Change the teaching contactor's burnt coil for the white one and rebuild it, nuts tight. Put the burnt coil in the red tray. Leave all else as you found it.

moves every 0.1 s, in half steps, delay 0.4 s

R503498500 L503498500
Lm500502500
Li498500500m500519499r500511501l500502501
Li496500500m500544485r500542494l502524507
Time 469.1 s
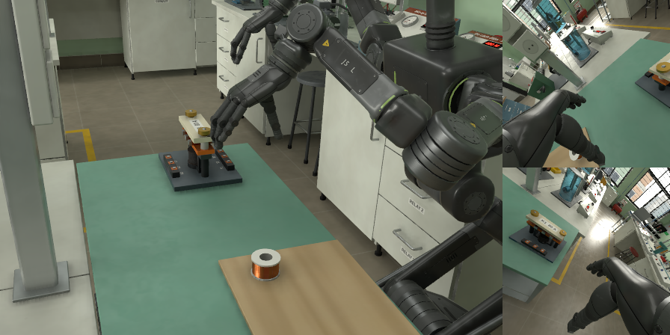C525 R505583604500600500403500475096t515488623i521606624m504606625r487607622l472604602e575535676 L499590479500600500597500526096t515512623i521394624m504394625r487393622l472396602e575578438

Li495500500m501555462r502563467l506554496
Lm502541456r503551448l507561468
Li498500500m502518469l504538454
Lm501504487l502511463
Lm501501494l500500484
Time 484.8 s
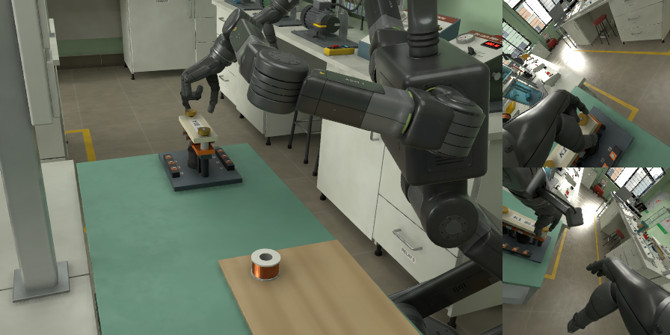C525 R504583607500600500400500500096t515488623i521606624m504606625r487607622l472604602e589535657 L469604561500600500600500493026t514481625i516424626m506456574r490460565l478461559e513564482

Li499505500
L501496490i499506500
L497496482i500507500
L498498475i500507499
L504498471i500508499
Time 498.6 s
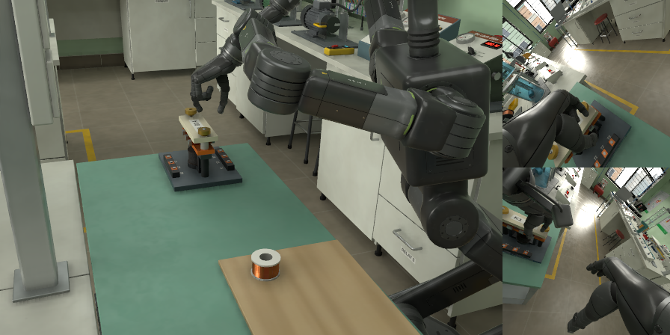C525 R504583606500600500400500500096t515488623i521606624m504606625r487607622l472604602e590535657 L475603559500600500600500493023t514481625i516430625m507456574r490460566l478461559e513563479

L473500485i499498500
L470500474i500501500e499500486
L475500473t501493500i501507500
Lt501487500i501513500
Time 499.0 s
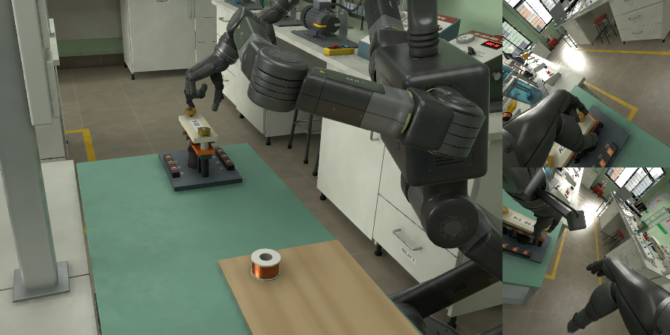C525 R504583606500600500400500500096t515488623i521606624m504606625r487607622l472604602e589535657 L471603563500600500600500493025t514481625i515425626m507456574r490460566l478461559e513564483

Lt500487500i500513500
Lt500497499i500504499
Lt501495498i501505498m500500498r500500498l501499498
Lt501494498i501506498m500500497r500500497
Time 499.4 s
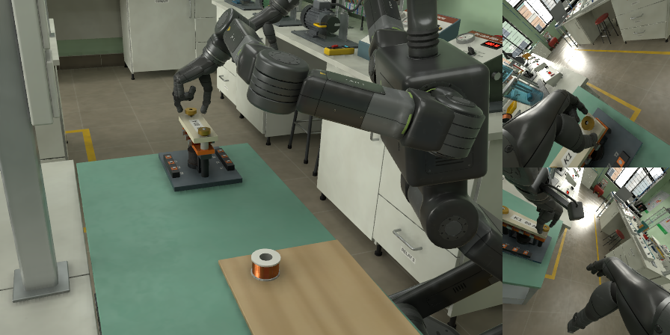C525 R504583606500600500400500500096t515488623i521606624m504606625r487607622l472604602e590535657 L465603559500600500600500494024t515480625i515425626m507456574r490460566l478461559e513564481

L503498497t501492498i501508498m500500497l501499497
Lm500500497r500500497
Lm500500497r500500497l500500498
Lm500500497r500500497l500500498
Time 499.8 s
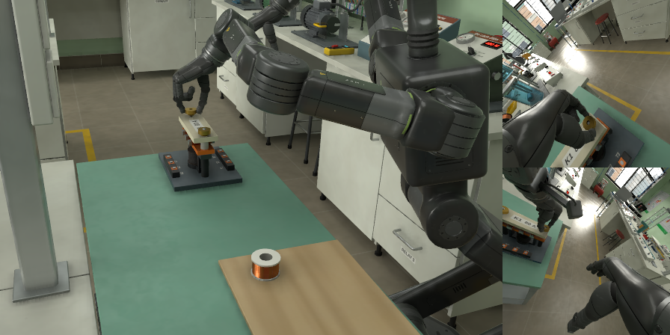C525 R504583606500600500400500500096t515488623i521606624m504606625r487607622l472604602e590535657 L465603559500600500600500493013t515473625i515433625m507456573r490460566l478461559e513564481

Lm500500497r500500497l500500498
L501496498501498498500
L501496498500484500500m500500497r500499498l500499498
L503496497500470500500
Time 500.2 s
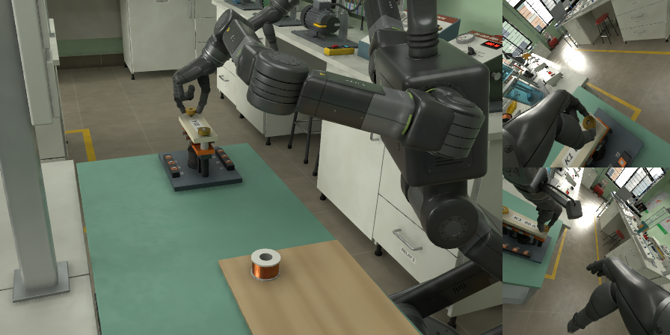C525 R504583606500600500400500500096t515488623i521606624m504606625r487607622l472604602e590535657 L465604559500600500600500493012t516472624i515434625m507456569r490460562l479460555e513564481

L503492500500464500500
L501490498500462500500r499499499
L503486497500462500500
L503482497500462500500
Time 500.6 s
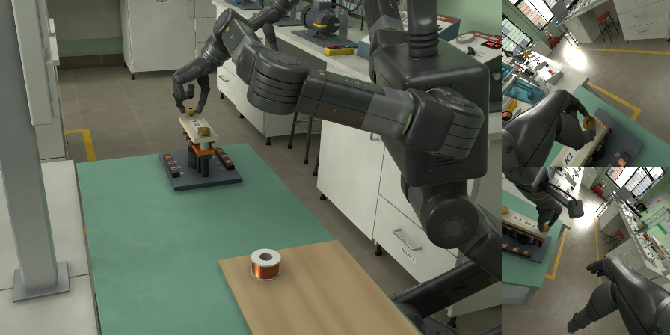C525 R504583606500600500400500500096t515488623i521606624m504606625r487607622l472604602e590535657 L465603559500600500600500501012t516472624i515434625m507456566r490460559l479460553e513564483

L501480498499462502500
L501482498499466502500
L504490498500478500500e509488526
Le505492510
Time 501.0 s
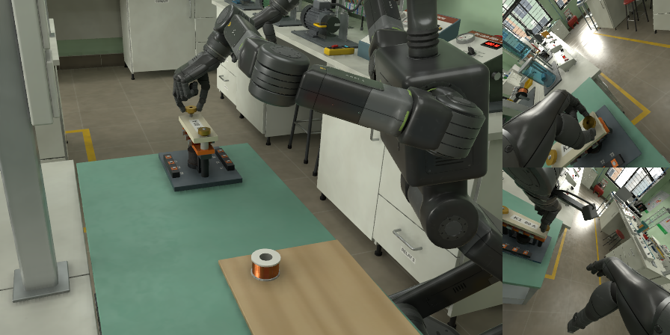C525 R504583606500600500400500500096t515488623i521606624m504606625r487607622l472604602e590535657 L465602558501600500596499528012t516471624i515434625m507456565r490459558l478459552e514562491

L503496497
hold
hold
hold
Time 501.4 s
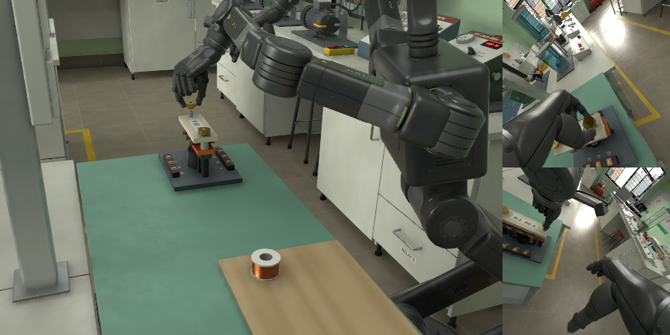C525 R504583606500600500400500500096t515488623i521606624m504606625r487607622l472604602e590535657 L465599559500600500589500546012t516471624i515434625m507456565r490459558l478459552e515561496

L509492489e502486491
L521488476500502500500e502476470
L540490450500504500500e498476435
L558494431502508501500e500470412
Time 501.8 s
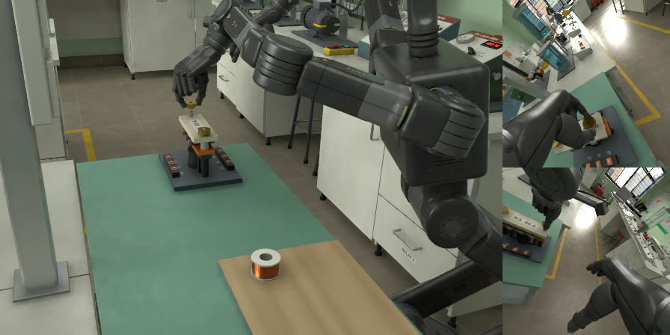C525 R504583606500600500400500500096t515488623i521606624m504606625r487607622l472604602e589535657 L465599558501600500588500547012t516471624i515434625m507456565r490459558l478459552e516560496

L568498419500508500500e509466402
Re499504502 L574496415500508500500e514468401
L575500417500508497500e523466406
L572502417500508497500e528472407
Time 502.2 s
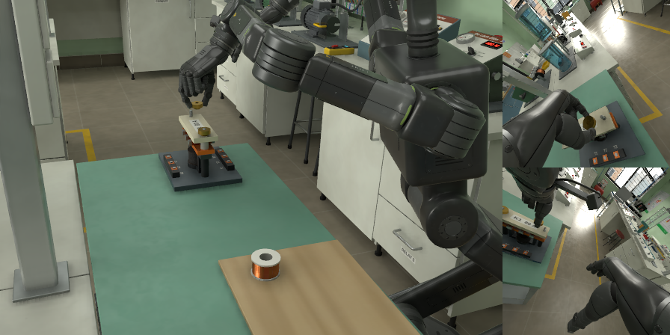C525 R504583606500600500400500500096t515488623i521606624m504606625r487607622l472604602e590535657 L470598552500600500589500545012t516471624i515434625m507456565r490459558l478459552e515556489

L571510419498508499500e526486409
L568528422498508499500t499493499r500499499e520508416
L556556435498506499500e510524437
L540582450500504497500e501536456
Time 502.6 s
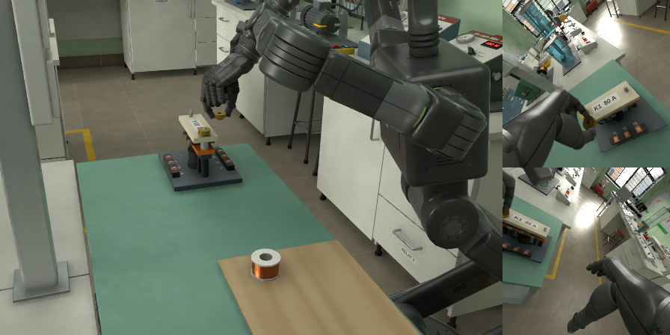C525 R504583606500600500400500500096t515488623i521606624m504606625r487607622l472604602e589535657 L485598535499600500592500539012t516471624i515434625m507456565r490459558l478459552e518550468

L532598464500504497500
L526596470
L520592480500502500500
L511580488
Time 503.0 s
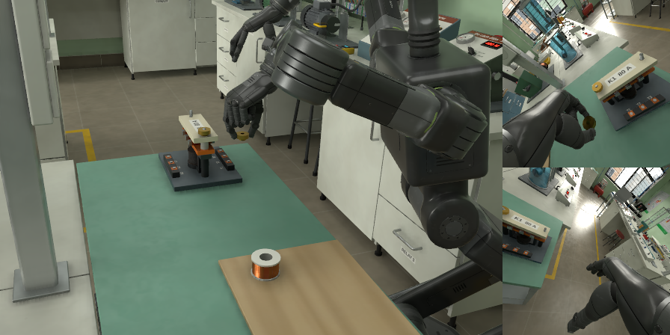C525 R504583606500600500400500500096t515488623i521606624m504606625r487607622l472604602e589535657 L498607520499600500594501535012t514471625i515434625m507456565r490458557l478459552e523550451

L505554494
L503532497
L503512500
hold
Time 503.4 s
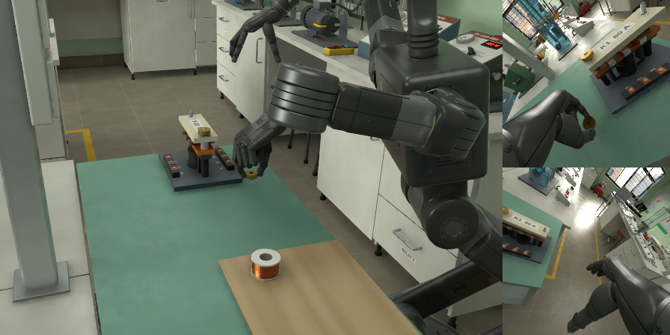C525 R504583606500600500400500500096t515488623i521606624m504606625r487607622l472604602e589536657 L502627515500600500594500533012t514471625i515434625m507456565r490458557l478459552e521560446

Lt502493498
hold
hold
L501500498t500497499i500503499
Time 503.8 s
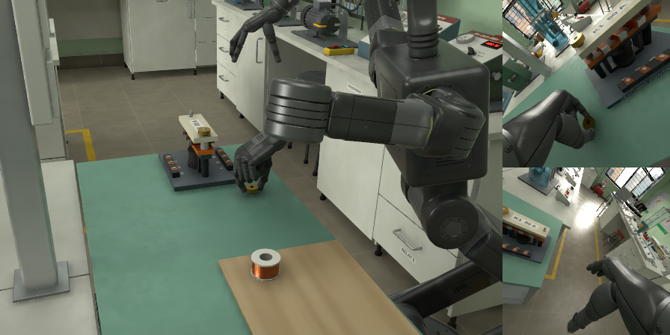C525 R504583606500600500400500500096t515488623i521606624m504606625r487607622l472604602e590536657 L502633515500600500594500533012t514471625i515434625m507456565r490458557l478459552e519566447

Lt499500500i500501500
Lt499501500i500499500
Lt499502500i500498500
Li500498500
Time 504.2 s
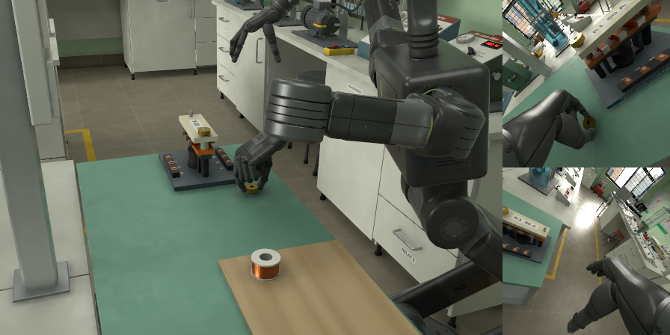C525 R504583606500600500400500500096t515488623i521606624m504606625r487607622l472604602e589536657 L502633515500600500594500533012t516471624i515434625m507456565r490458557l478459552e519566447

L503496497t500503500i500497500
L503484497t500508500i500494500m500501504r500501502l500501502e504486498
L501466498t500507500i500495500m500500506r500501504l501502503e508474497
L497440500500506500500m500500506l501501505e515466489
L493424502500512500500m499500505e520460486
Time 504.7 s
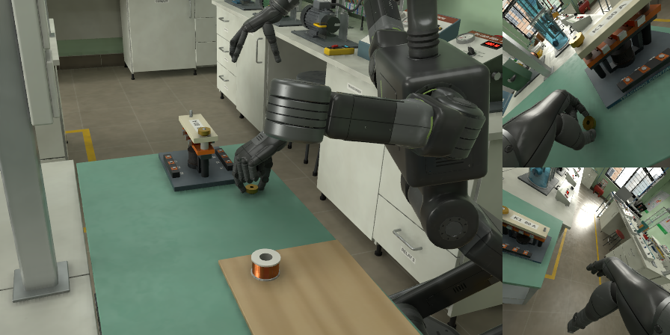C525 R504583606500600500400500500096t515488623i521606624m504606625r487607622l472604602e589536657 L502634515500600500594500533015t515474624i515432625m507456565r490458557l478459552e519566447

L488422505500522500500m499500504r500500502l500500503
L483426507500530500500r500500502
L481430507500536500500r500500502l500500502
L479434509500536500500r500500502
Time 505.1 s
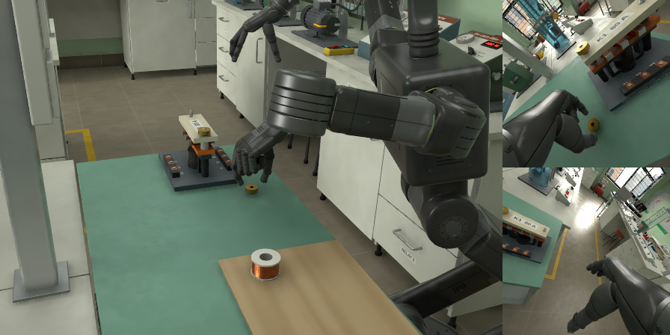C525 R504583606500600500400500500096t515488623i521606624m504606625r487607622l472604602e590535657 L502627515500600500595500531024t514481624i515426625m507456570r490459561l479461555e520561446

L475440510502536501500r500500502
L474446512502536501500e516492479
L475460510500536500500r500501501e512496484
L478474510500536500500r500501501
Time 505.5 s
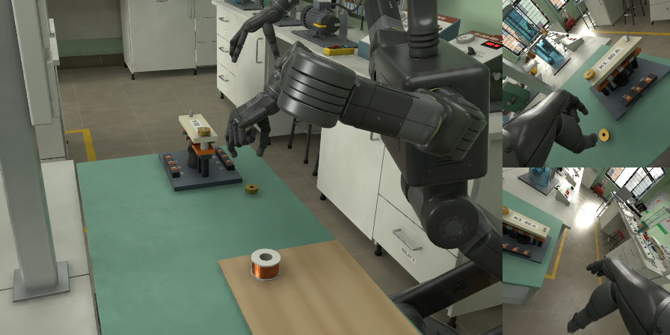C525 R504583606500600500400500500096t515488623i521606624m504606625r487607622l472604602e589536657 L498612517500600500599500512025t514481624i515425625m506456574r490459563l478461559e525555441

L482486508502536501500
L483488507502538501500
L483490504502538501500
L483492507500536500500
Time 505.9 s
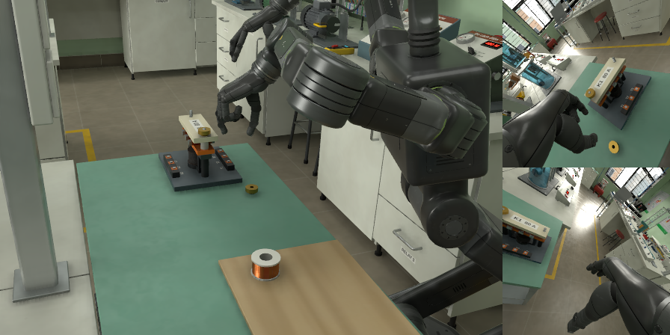C525 R504583606500600500400500500096t515488623i521606624m504606625r487607622l472604602e590535657 L493601520500600500599500485025t514481624i515425625m506456574r490459565l478461559e529553437

L482494508500536500500
L481496510502536501500
L481498507502536501500
L481498507500536500500e492516503
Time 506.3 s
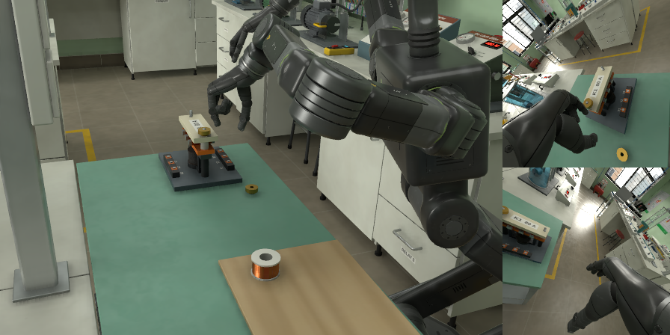C525 R504583606500600500400500500096t515488623i521606624m504606625r487607622l472604602e589535657 L488598522500600500590500456025t514481624i515425625m506456574r490460566l479461559e529558434

L481498510500538500500e491512508
L481496510500536500500
L481494510502536501500
L481500510502536501500
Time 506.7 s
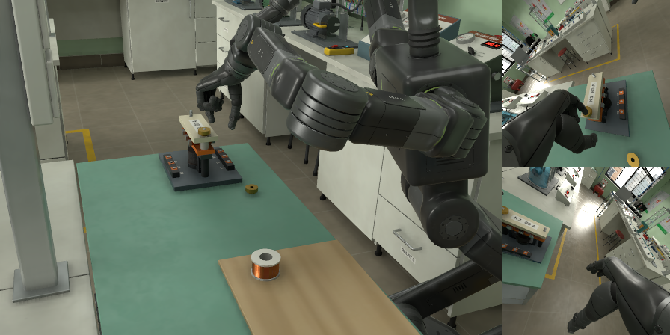C525 R504583606500600500400500500096t515488623i521606624m504606625r487607622l472604602e589536657 L484598524500600500575500434025t514481624i515425625m506456574r490460566l479461559e527562434

L479498509502534501500
L482498508500532500500
L488498505500526500500
L493498502500518500500
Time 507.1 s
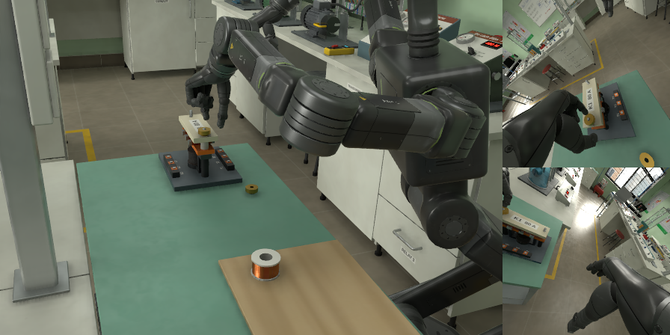C525 R504583606500600500400500500096t515488623i521606624m504606625r487607622l472604602e590535657 L479598526500600500555500417025t514481624i515425625m506456574r490460566l479461559e524566437

L497498500
hold
hold
hold
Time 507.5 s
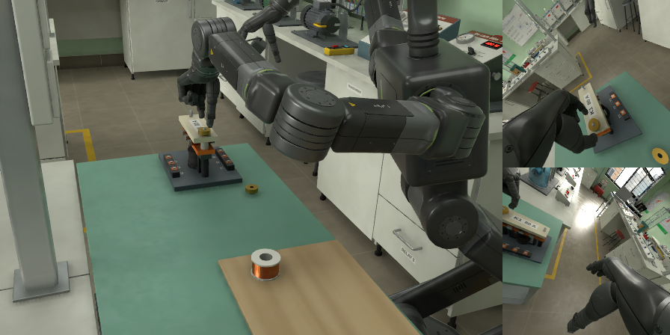C525 R504583606500600500400500500096t515488623i521606624m504606625r487607622l472604602e590535657 L475598528500600500537500407025t514481624i515425625m506456574r490460566l479461559e521569441

hold
L503514497
L503528497t501497500i500502500
L503534497t501491500i500508500
L501528498t500488500i500511500e501508496
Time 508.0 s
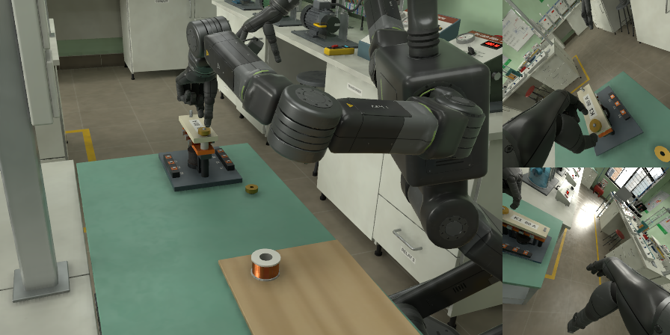C525 R504583606500600500400500500096t515488623i521606624m504606625r487607622l472604602e590536657 L475598528500600500535500406025t514481624i515425625m506456574r490460566l479461559e521569441

L501514498t500489500i500512500
Lt500498499i500503499
Lt501490497i502510497m500500498r500500498l500500498
L501500498t502482493i503518493m500500497r500500497
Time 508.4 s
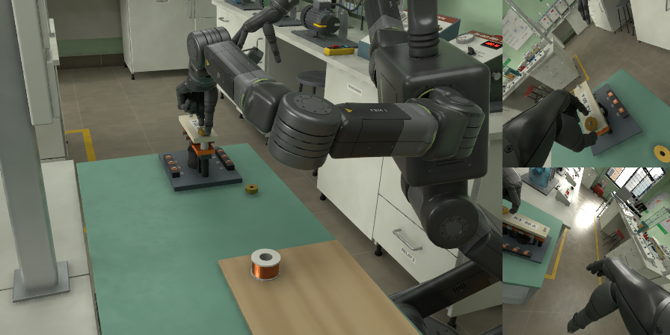C525 R504583606500600500400500500096t515488623i521606624m504606625r487607622l472604602e590536657 L475604528500600500535500406018t515476624i515430625m506456574r490460566l479461559e521571440

Lt502479493i503521493l501500497
Lt502478493i503522493m500500497r500500497
Li503521493m500500497r500500497l501499498
Lt501485496i502514496m500500497l501499498
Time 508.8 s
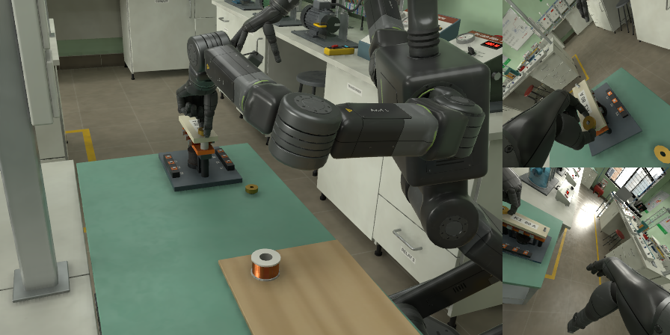C525 R504583606500600500400500500096t515488623i521606624m504606625r487607622l472604602e590535657 L475605528500600500535500406013t515472624i516433625m506456573r490460565l478461558e521571440

Lt500491498i501509498m500500497r500500497l500500498
L501498498500484500500m500500497l500500498
L501498498500454500500m500500497r500499497l500500498
L503498497499430502500m500500497l500499498
L504498498500424500500
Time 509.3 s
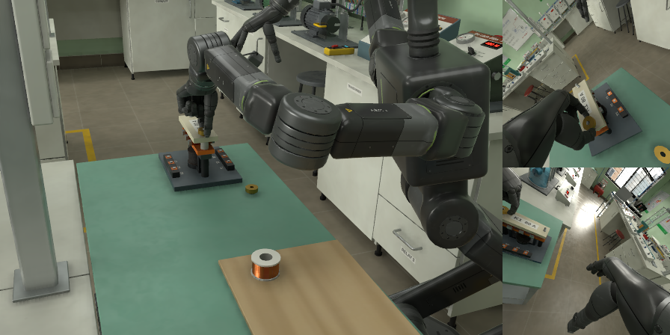C525 R504583606500600500400500500096t515488623i521606624m504606625r487607622l472604602e590535657 L475605528500600500535500406012t515472624i515434625m506456568r490460561l479460555e521571440

L503498500500422500500t503489497i501510497m500499498r500499499l500499498
L501498498500422500500t504488497i501512497r500499499e498456527
L501498498500422500500t505486496i502514496l500499499
L503498500500422500500t504484496i502515496r499499499
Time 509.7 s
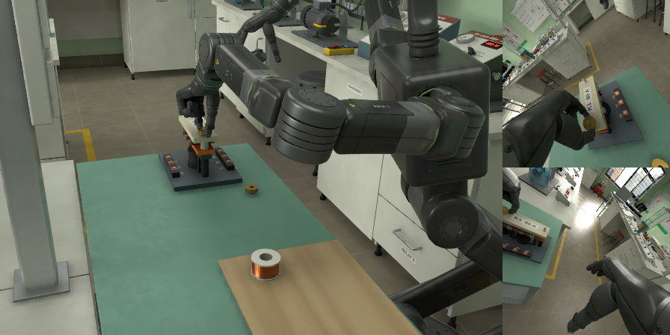C525 R504583606500600500400500500096t515488623i521606624m504606625r487607622l472604602e590535657 L475605528500600500560500420012t513472624i515434625m506456565r490459558l478460553e523567439

L503498500500422500500t503483495i502516495r499499499
L503498500500422500500t504481494i503518494e486472562
L501498498500422500500t504479493i504520493
L501498498500422500500i503520493r500499500
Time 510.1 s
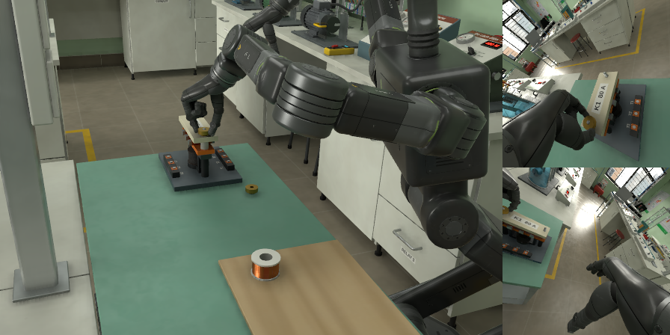C525 R504583606500600500400500500096t515488623i521606624m504606625r487607622l472604602e589536657 L475605528500600500594500465012t514471624i515434625m506455563r490458557l478458551e522559443

L501498498500438500500e491482559
L501498498500468500500
hold
hold
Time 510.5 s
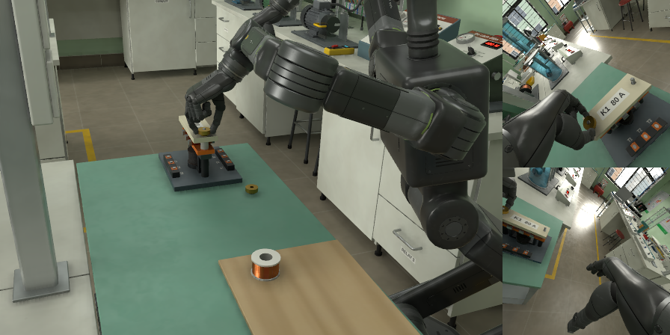C525 R504583606500600500400500500096t515488623i521606624m504606625r487607622l472604602e589536657 L475605528500600500598500520011t514471624i516435625m506455563r490458556l478458551e519554456

L501498498
Lt503484495i502515495
Lt501494499i501505499
L501500498t500501500i500499500
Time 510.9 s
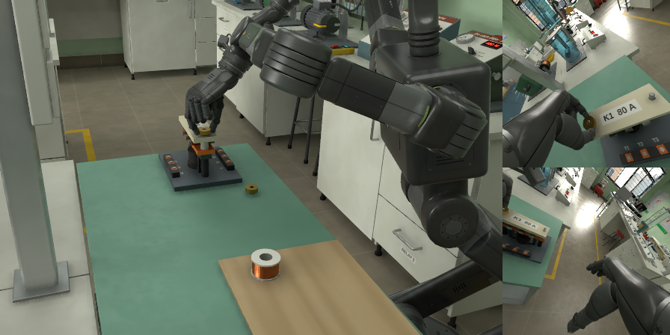C525 R504583606500600500400500500096t515488623i521606624m504606625r487607622l472604602e589535657 L475605528500600500588500547011t515471624i515435625m506455563r490457556l478458551e518551463

Lt500501500i500499500
L501500498500506500500t501501500i500498500
L501500498500530500500t500502500i500498500
L503498497500558500500t500506500i500494500m500500502r500501501l500501501
L504498495500572500500t500508500i500493500m500501506r500500503l500500503
L505496494500572500500t501506500i500495500r500502506l500501503
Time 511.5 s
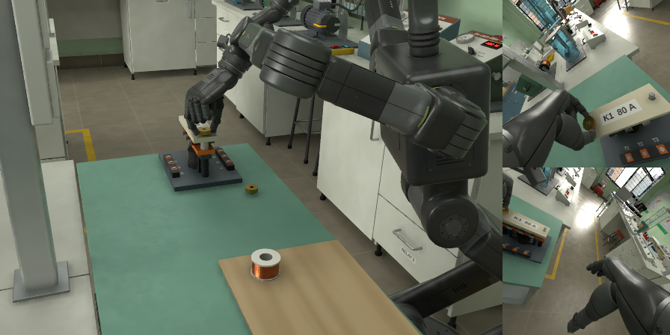C525 R504583606500600500400500500096t515488623i521606624m504606625r487607622l472604602e589535657 L475605528500600500589500546014t514474624i515433625m506455563r490457556l478458551e518551463

L516494488500546500500t501502500m500500506r500501503l501502506
L530492478m500500506r500503504l501501503e519498460
L531494477r500501505l500500503e516494469
L527496481l500500502e513494476
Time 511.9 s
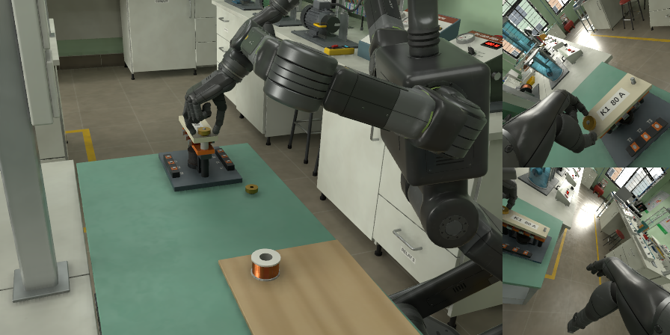C525 R504583606500600500400500500096t515488623i521606624m504606625r487607622l472604602e589535657 L475605528500600500600500501024t515481624i515426625m506456568r490458559l478458553e520555451

L527498487m500500501r500500502
L531498492i501505500m500500501r500500501
L529502504i501504500
L521498518l501500501
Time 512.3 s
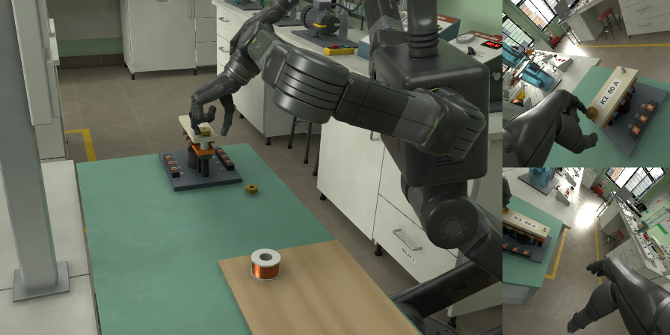C525 R504583606500600500400500500096t515488623i521606624m504606625r487607622l472604602e590536657 L480604524500600500600500494027t515481624i514422625m506456573r490460565l478460558e523555444

L510498528i500502500
L501498533l501501501
L494498532
L488498526i501495501
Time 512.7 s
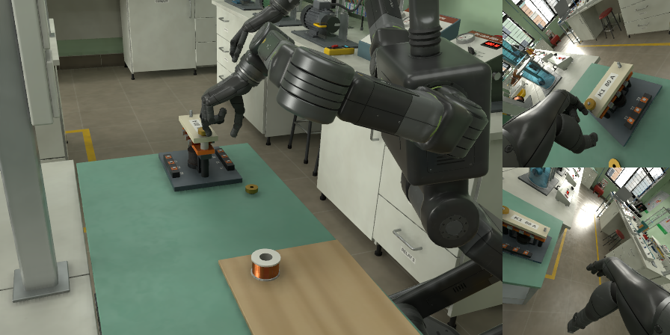C525 R504583606500600500400500500096t515488623i521606624m504606625r487607622l472604602e589535657 L485604524500600500600500494024t515481624i515427625m506457574r490460566l478460559e524554444

L481500518i500493501
L475500510i500492501
L472498499i499492501
L474498490502500501500i499495501
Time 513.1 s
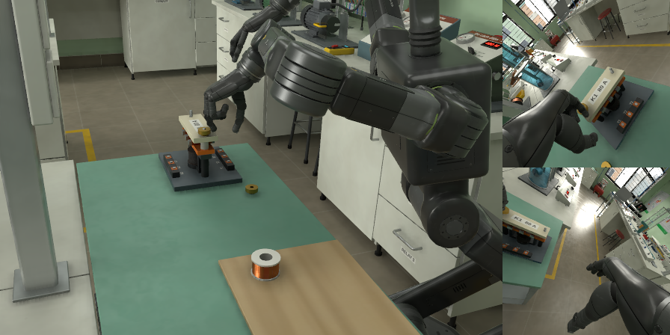C525 R504583606500600500400500500096t515488623i521606624m504606625r487607622l472604602e589535657 L485604530500600500600500494021t515481624i515432625m506457574r490460566l479461560e522554449

L480498477e507500485
L491498468i499500500
L502496467i500503499
L512496471
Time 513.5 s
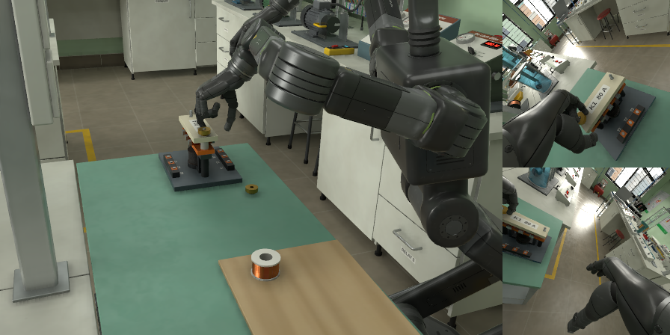C525 R504583606500600500400500500096t515488623i521606624m504606625r487607622l472604602e589535657 L480604532500600500600500494025t515480624i516425626m506456574r490460566l479461560e520555452

L518498476i500504499
L523498483i501505499
L525498493i501506499
L526498501i501507499
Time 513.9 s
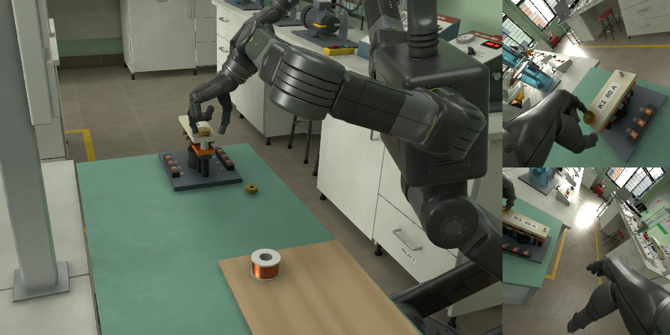C525 R504583606500600500400500500096t515488623i521606624m504606625r487607622l472604602e590536657 L478604526500600500600500494027t515481624i515421626m506456574r490460566l479461560e522555448

L525498511i501508500
L523496520
L516496527i502507500
L508498533
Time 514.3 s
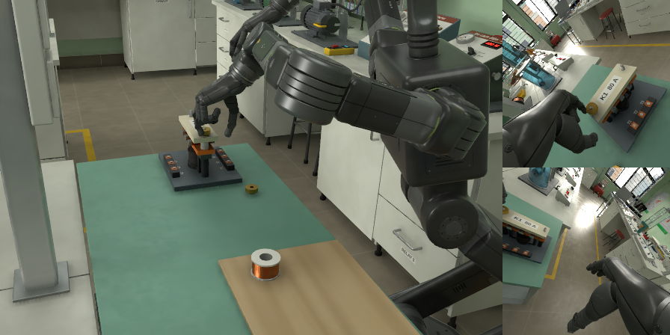C525 R504583606500600500400500500096t515488623i521606624m504606625r487607622l472604602e590536657 L482604523500600500600500494026t515481624i515422625m506456574r490460566l479461560e524555444

L497500531i501500500
L487500524i501497501
L483498514i500495501
L479498506i499493501
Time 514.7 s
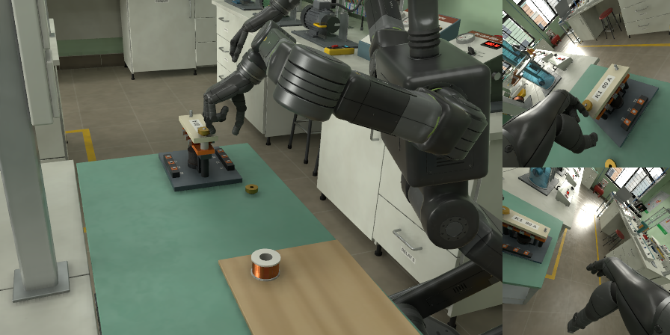C525 R504583606500600500400500500096t515488623i521606624m504606625r487607622l472604602e589536657 L486604527500600500600500494022t515481624i515432625m506457574r490460566l479461560e523554446

L477498496i499491501e499500504
L476498487i498490501e504496493
L480498477i498489501e505502485
L485498468i497490501
